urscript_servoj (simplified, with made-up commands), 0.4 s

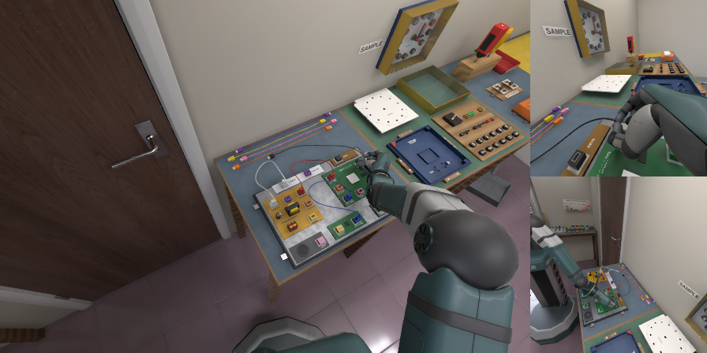R joints -61 59 88 -30 60, 390 664 41, -17 75 -64, 95 29 8, 0, tips 18 38 107, 19 52 108, 6 43 74. Torso joints 640. Base. Head 77 58. Camera -45 240 742, 11 51 -85, 98 -22 0
servoj([-1.0599, 1.0348, 1.5298, -0.5149, 1.0406])
rq_move(255)
set_thumb([0.018, 0.038, 0.107])
set_index([0.019, 0.052, 0.108])
set_middle([0.006, 0.043, 0.074])
set_torso([0.640])
set_base([0.000, 0.000, 0.0000])
set_head([1.3499, 1.0187])

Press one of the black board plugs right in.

servoj([-1.0605, 1.0477, 1.5208, -0.5185, 1.0409])
rq_move(254)
set_thumb([0.018, 0.042, 0.104])
set_index([0.020, 0.047, 0.105])
set_middle([0.006, 0.043, 0.075])
set_head([1.3475, 1.0188])
